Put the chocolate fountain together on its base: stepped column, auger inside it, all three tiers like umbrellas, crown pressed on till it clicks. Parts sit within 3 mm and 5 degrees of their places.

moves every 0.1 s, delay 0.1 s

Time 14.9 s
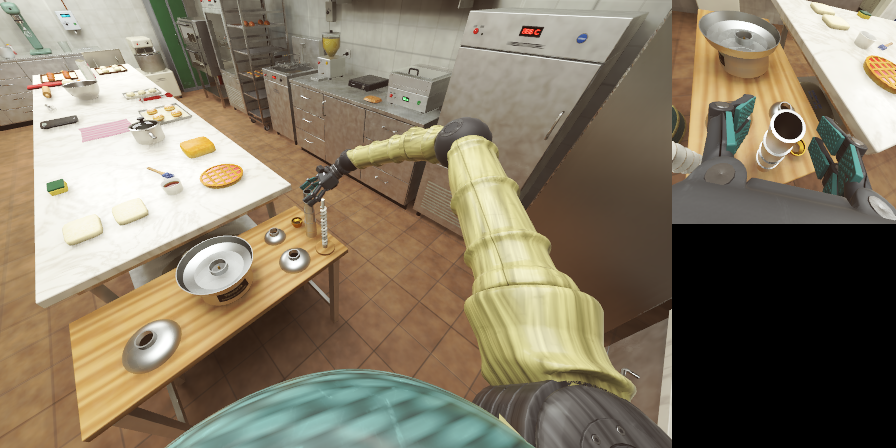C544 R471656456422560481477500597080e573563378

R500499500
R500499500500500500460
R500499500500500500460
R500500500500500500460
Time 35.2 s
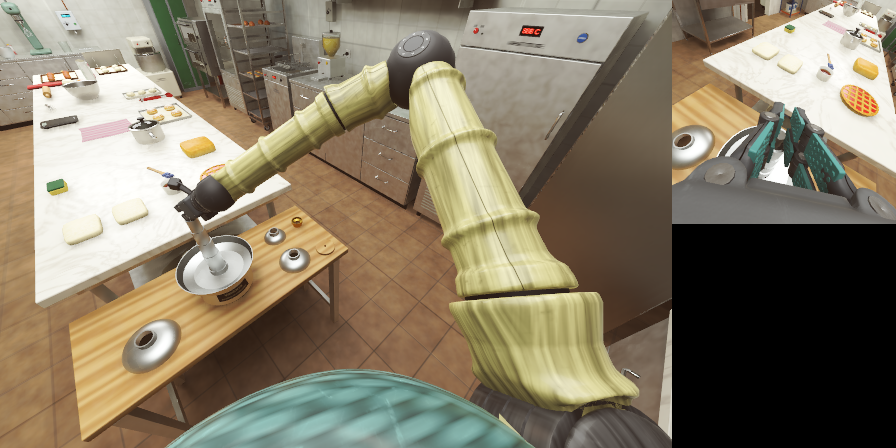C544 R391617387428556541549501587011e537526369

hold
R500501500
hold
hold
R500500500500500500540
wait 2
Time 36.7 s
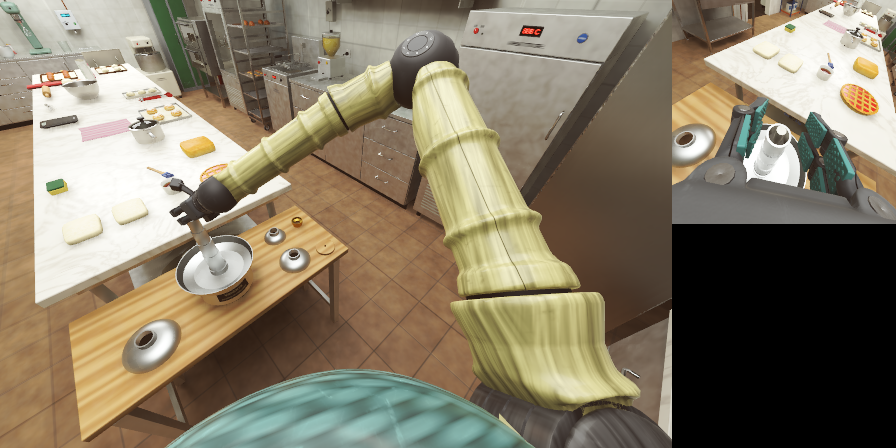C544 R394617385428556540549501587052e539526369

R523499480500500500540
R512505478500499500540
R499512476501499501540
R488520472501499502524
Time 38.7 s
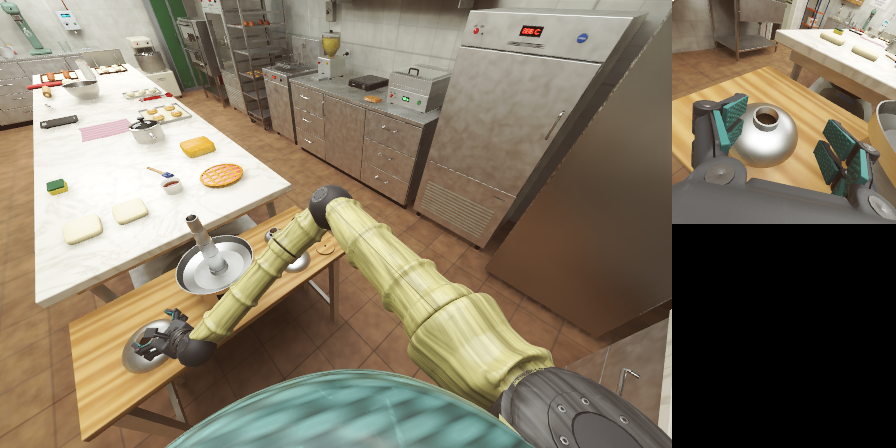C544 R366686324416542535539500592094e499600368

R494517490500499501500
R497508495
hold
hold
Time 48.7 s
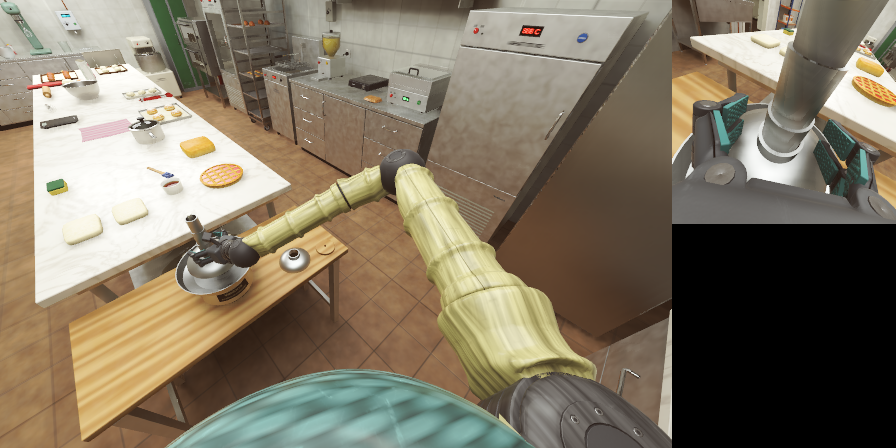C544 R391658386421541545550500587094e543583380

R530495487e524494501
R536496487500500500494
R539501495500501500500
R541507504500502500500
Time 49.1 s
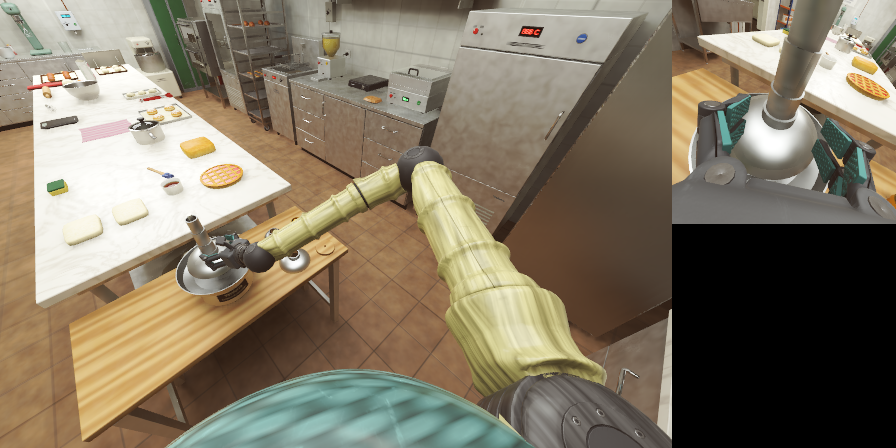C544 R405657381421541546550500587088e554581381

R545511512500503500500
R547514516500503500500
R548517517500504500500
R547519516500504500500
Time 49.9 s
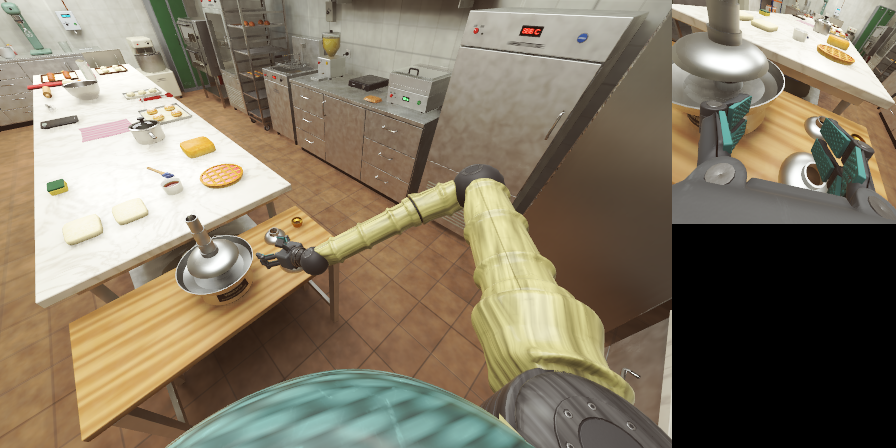C544 R445671393426541554559500581088e591590374

R541531515500503500500
R539532514500503500500
R535529512500503500500
R529525510500503500500
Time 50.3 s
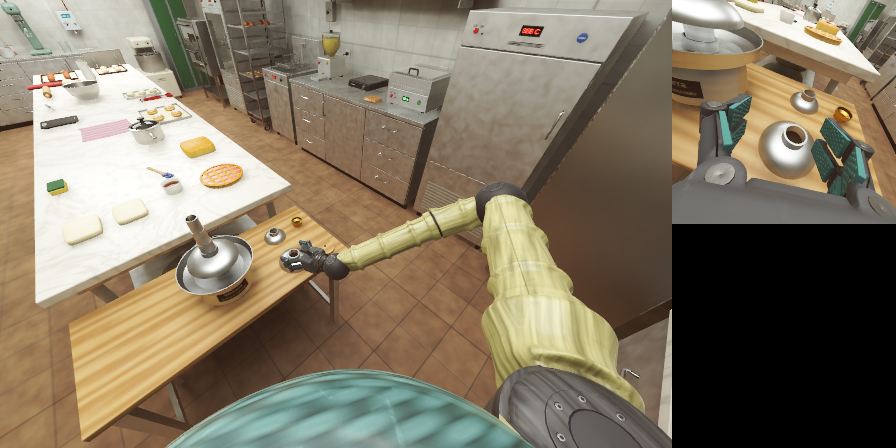C544 R463685399429541557563500578088e605598367

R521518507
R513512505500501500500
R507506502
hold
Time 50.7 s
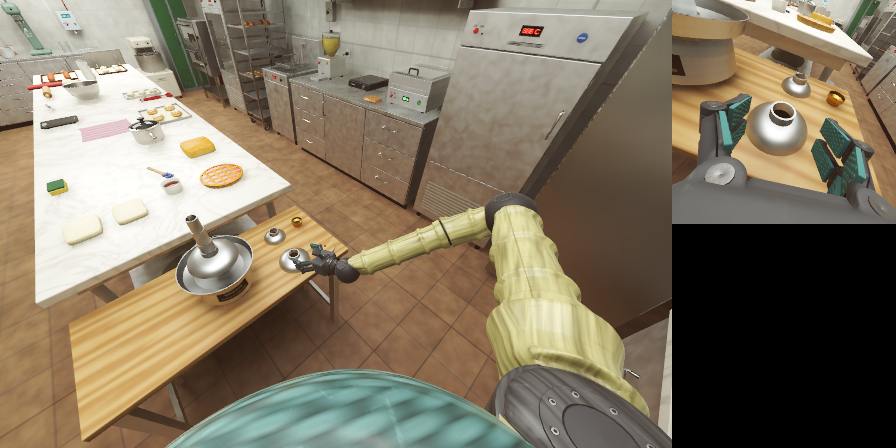C544 R471693402430541559565500576088e612604363

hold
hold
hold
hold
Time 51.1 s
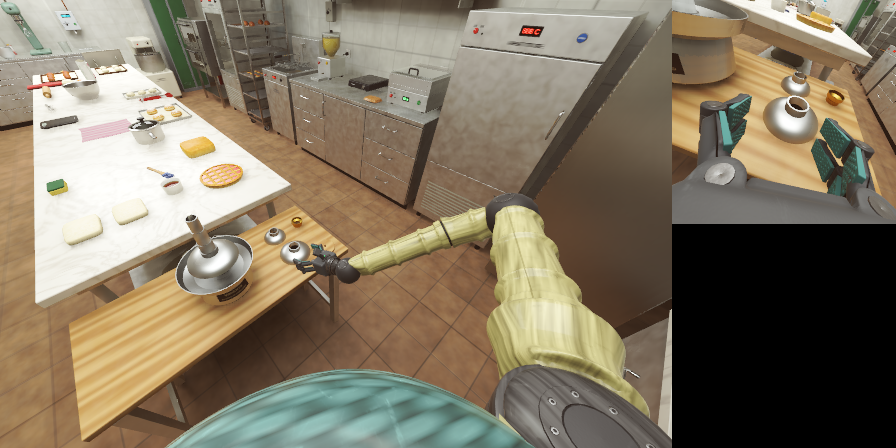C544 R471692402430541559565500576088e612604363

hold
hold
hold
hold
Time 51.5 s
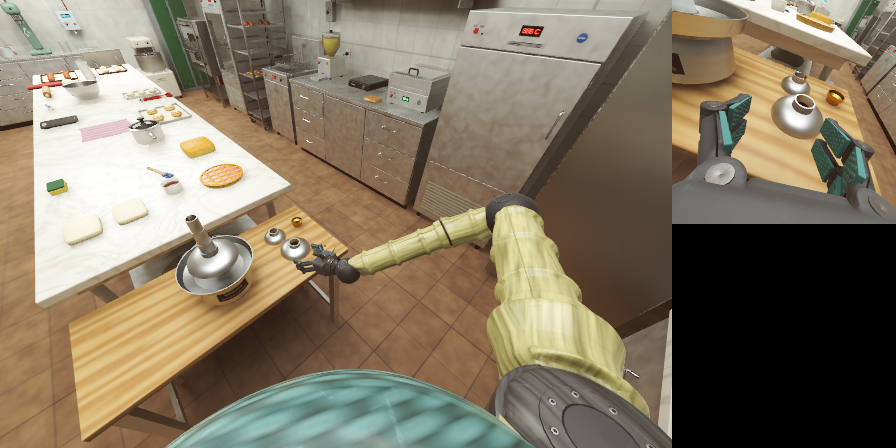C544 R471692402430541559565500576088e612604363

R501500509
R503499519
R502499526
R500501530
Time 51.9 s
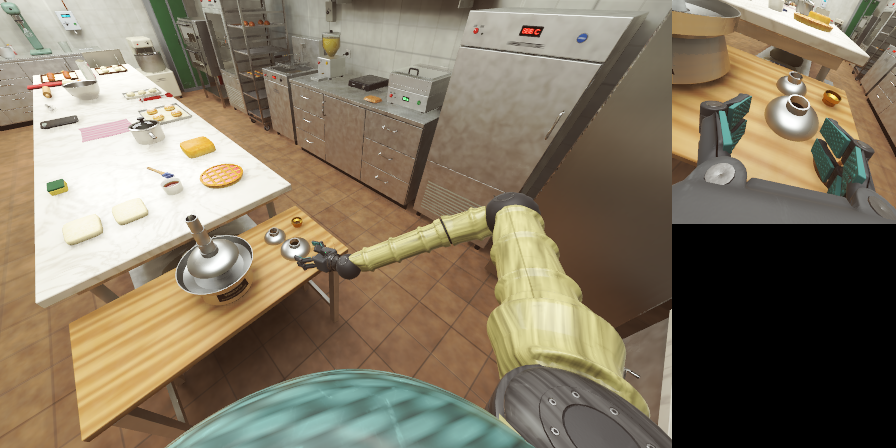C544 R472692408430541559565500576088e612603363

R493503528
R486506525
R478508523
R474510522
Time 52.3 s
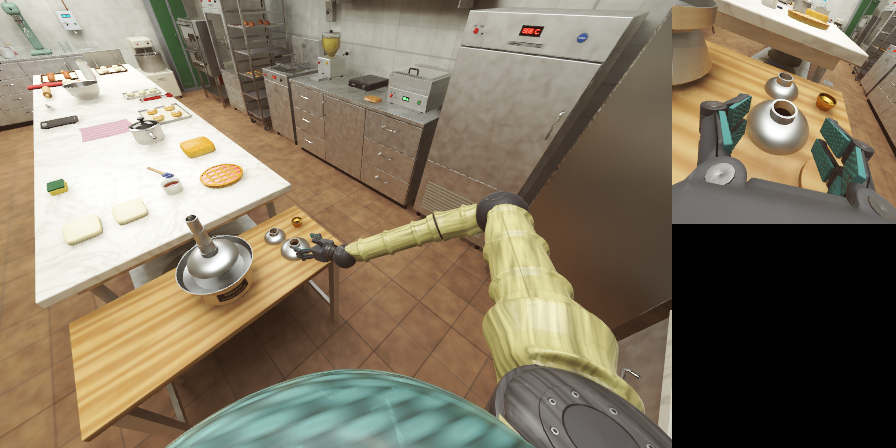C544 R468695420430541559564501576088e608604365

R475509519
R479509516
R484508513
R487507511
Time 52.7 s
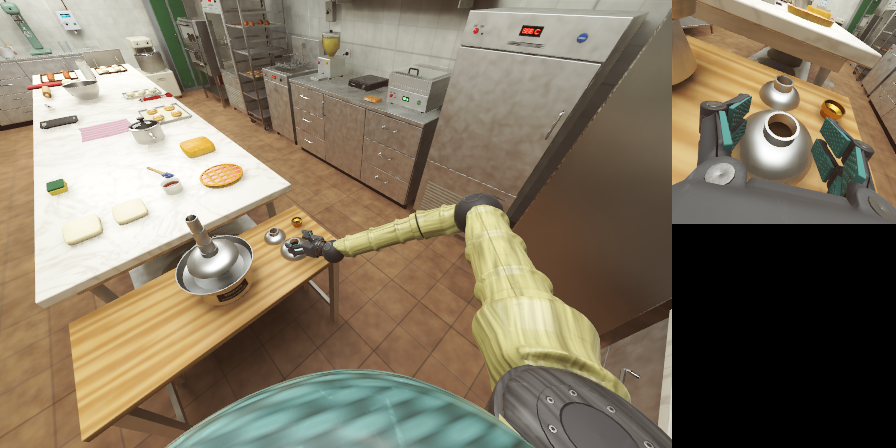C544 R458699429430541559564500576088e596608369

R491504507
R494503504
hold
hold
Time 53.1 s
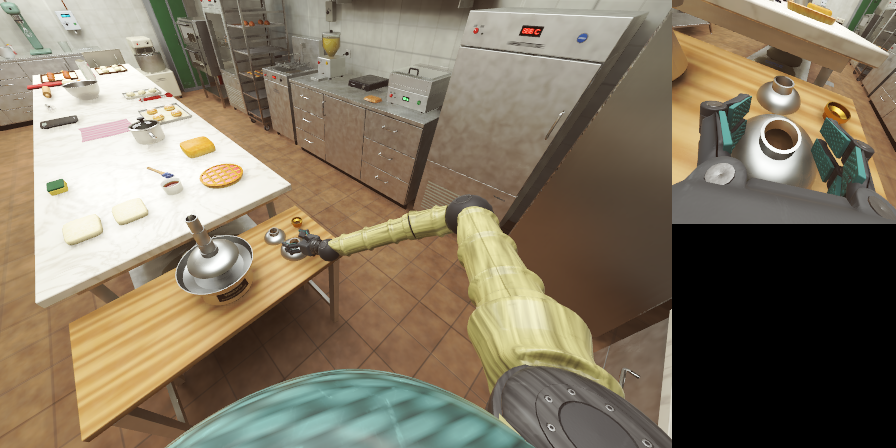C544 R455701432430541559565500576088e591610370

R500499499501500500460
R500499499501500500460
R499500500500500500460
R499500500500500500460
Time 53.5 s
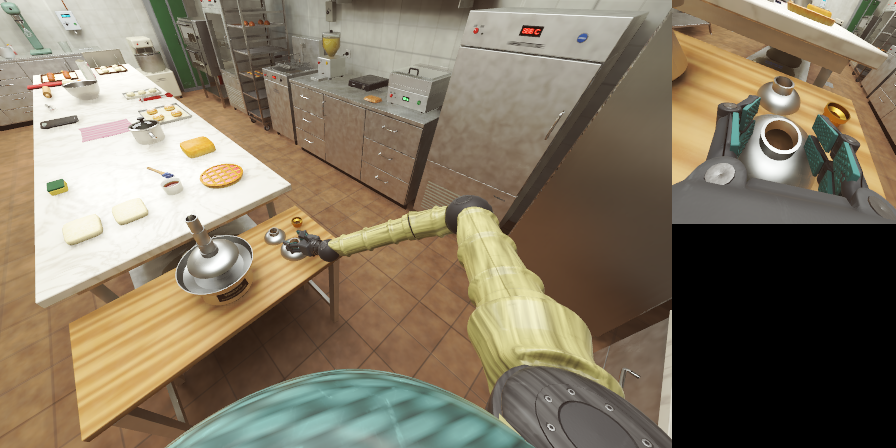C544 R455700431430540559565500576057e591611370

R500500499500500500460
R500500499500500500490
R500500500500500500490
R500500500500500500490
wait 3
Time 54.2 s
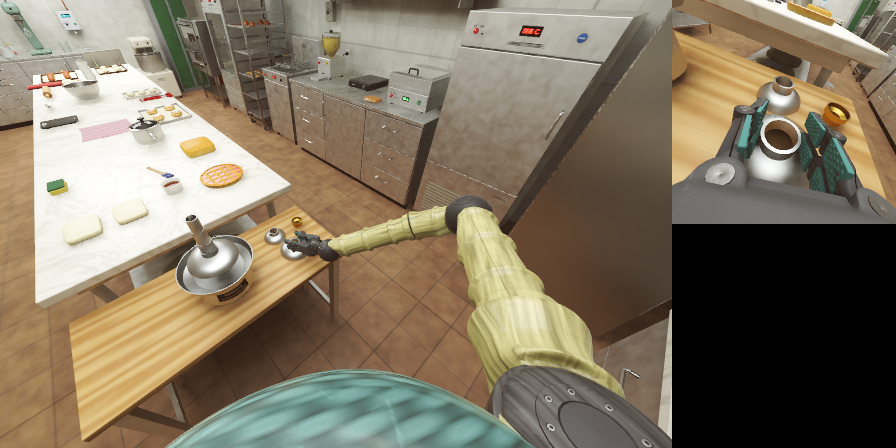C544 R455701432430540559565500576050e591611370

hold
R499490500
R499478499
R496464497
R492457495e497461509
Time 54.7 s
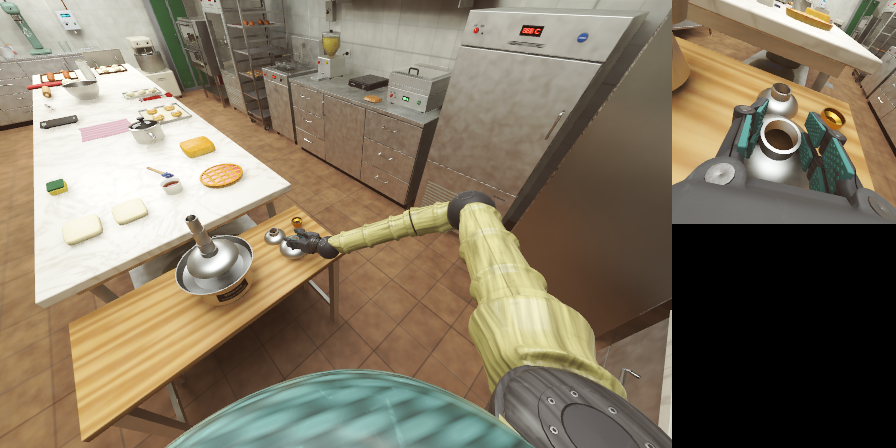C544 R454694431430540559565500576050e592607370

R487454492500499499500e494459509
R482453488500498499500e492459508
R479452486500498500500e490460507
R479452486500498500500e488460506
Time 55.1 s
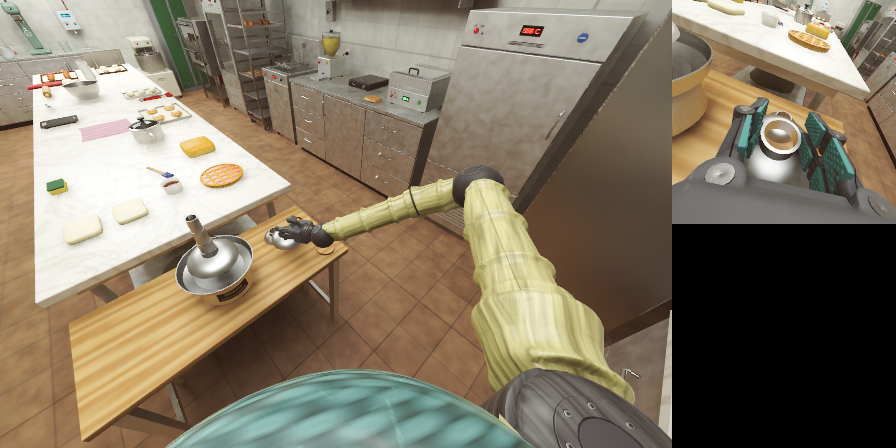C544 R448674427429541558563500577050e591590374

R479452486500497500500
R479453486
R479452486500498500500
R480453485500497500500
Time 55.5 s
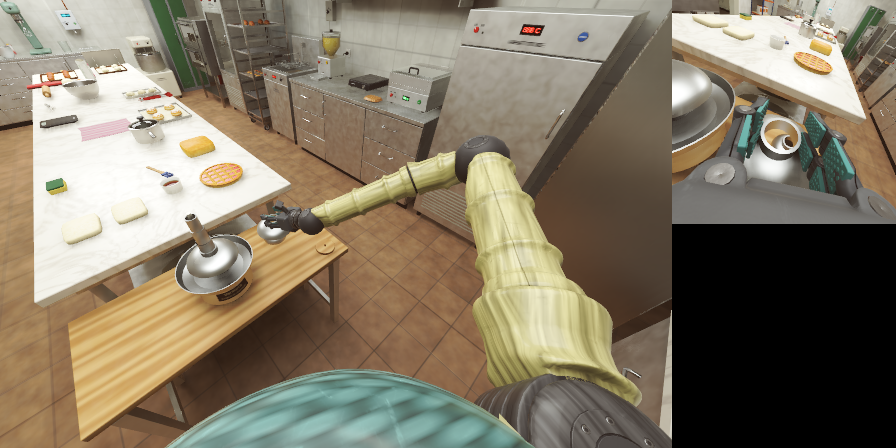C544 R439653421428541556561500579050e586573376

R479452485
R479453486500498500500e484457498
R479452486500498500500
R480454486500498500500
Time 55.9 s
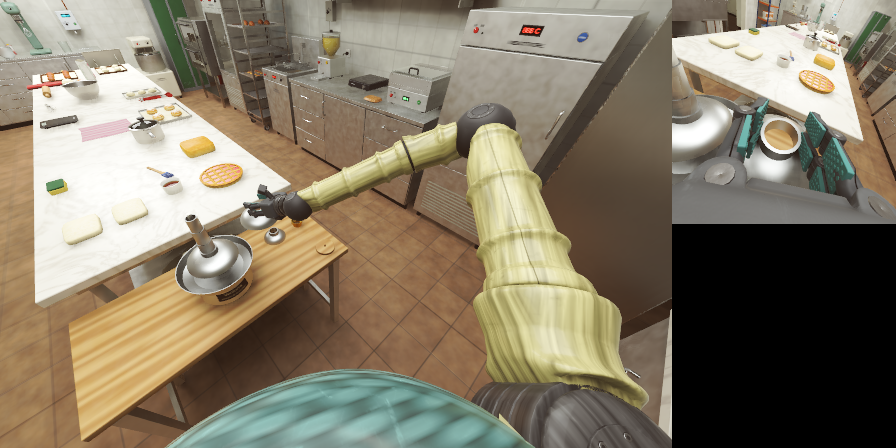C544 R431633415426540553558500581050e580556375

R480454485500497500500
R480453486
R477455484500498500500e480457489
R474458482500498500500
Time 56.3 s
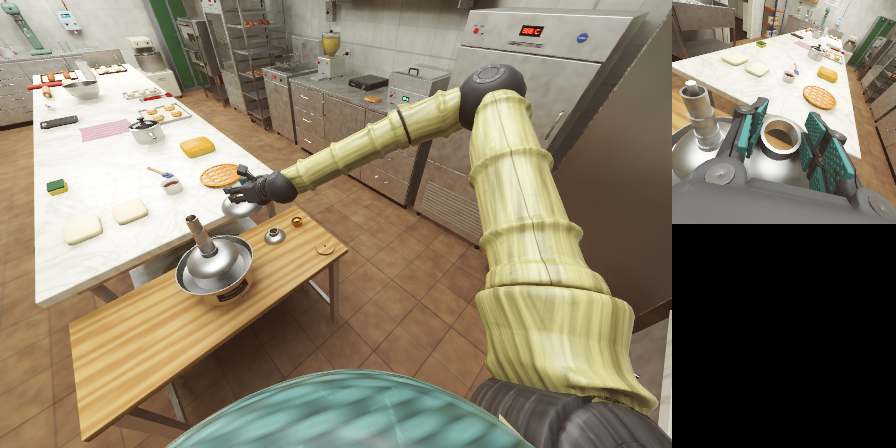C544 R422613408424541551555500583050e574538372

R470465478500497500500
R466473475500497500500
R464485474500498500500
R462494474500498500500
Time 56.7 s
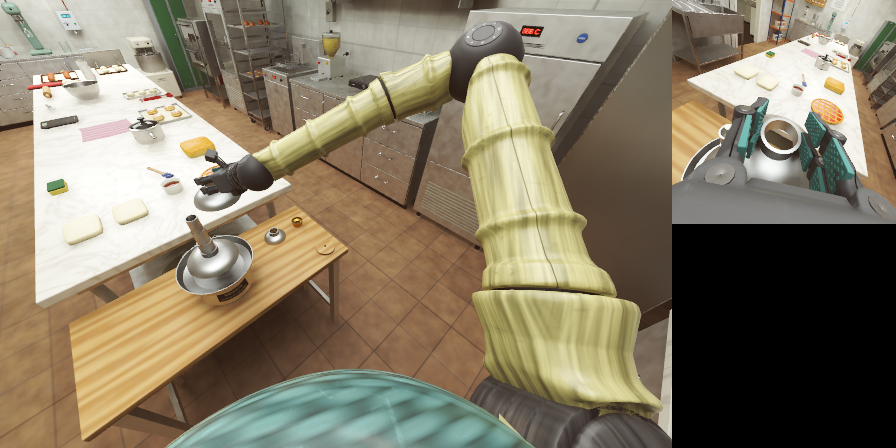C544 R408600399422541548552500585050e562523368

R464501474501498500500e465498499
R469506477501498500500e468502500
R478512483
R486518489
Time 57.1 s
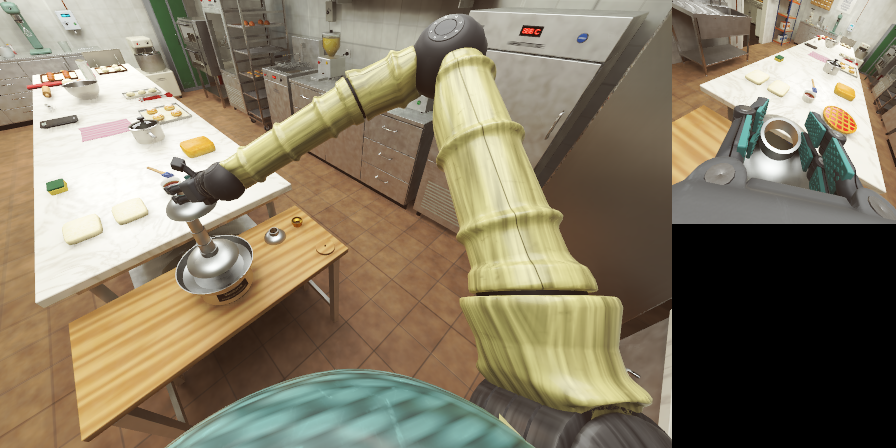C544 R394601388421541546550499587050e547521368

R493525495
R498529499
R500523499
R501514499
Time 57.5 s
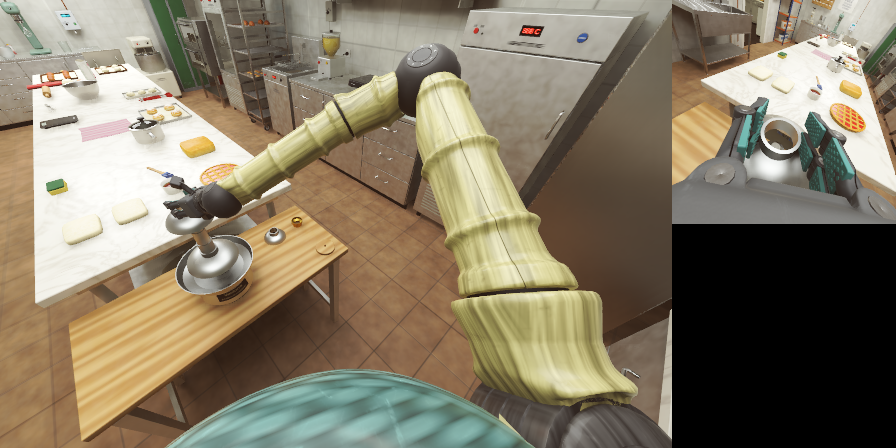C544 R391612386421541545550499587050e542531371

R501506499
R500502500
hold
R500500500
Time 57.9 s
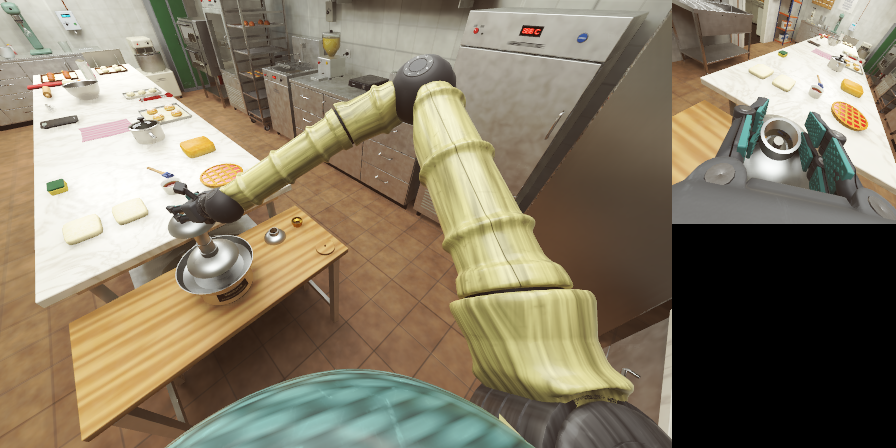C544 R391615386421541545550499587050e542535373

hold
hold
hold
R500505499499500500500
R501512498
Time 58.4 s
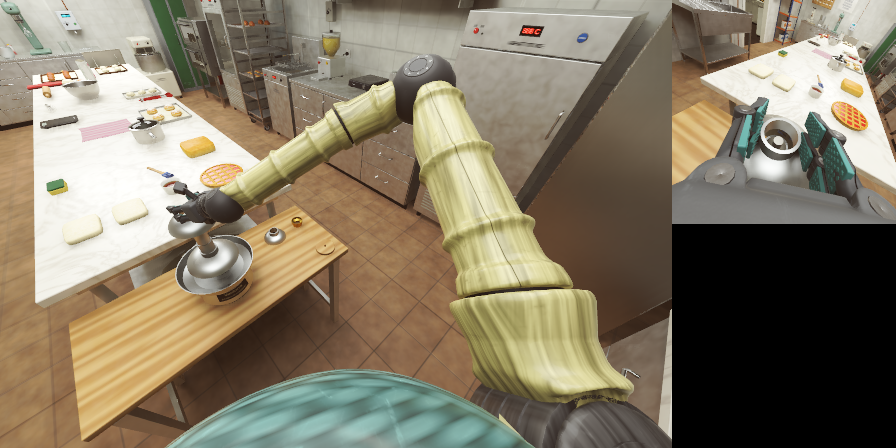C544 R391615386421541545550499587050e542535373

R501519499
R501522500e498519506
R500521500e498517505
R500515499e497513503
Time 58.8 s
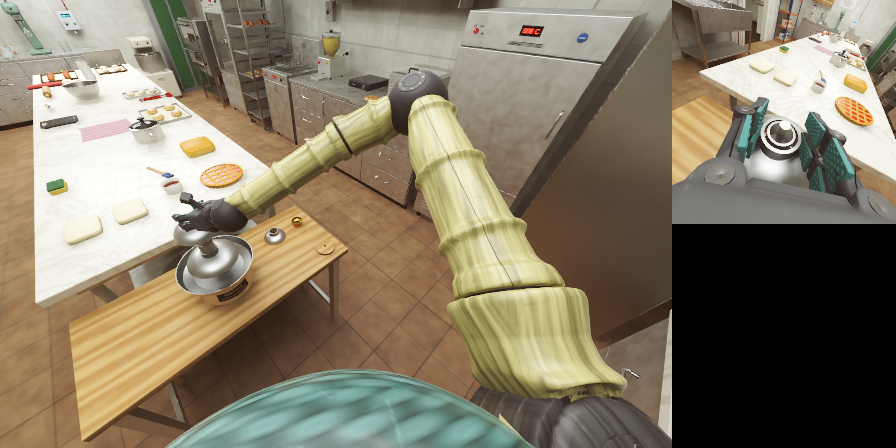C544 R391624386421541545550500587050e541541375

R500511498e498509502
R500508499e500508502
R500506500e501506502
R500505500e499504501
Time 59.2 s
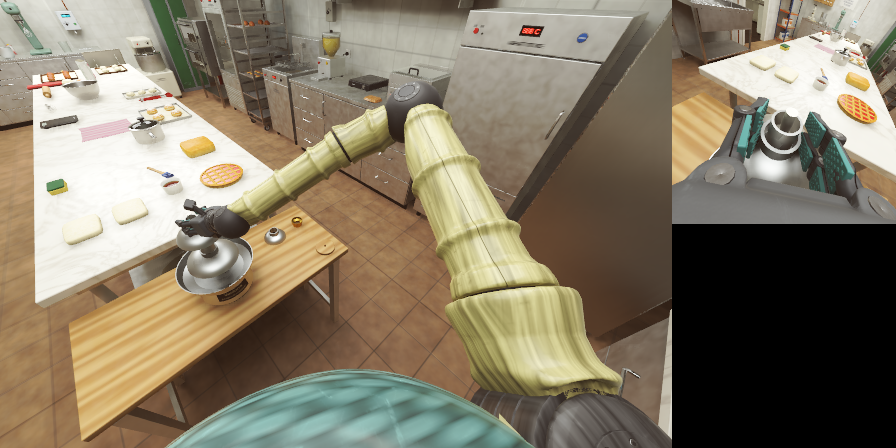C544 R391628386421541545550500587050e540546376

R500504499
R500503499
hold
R500500500
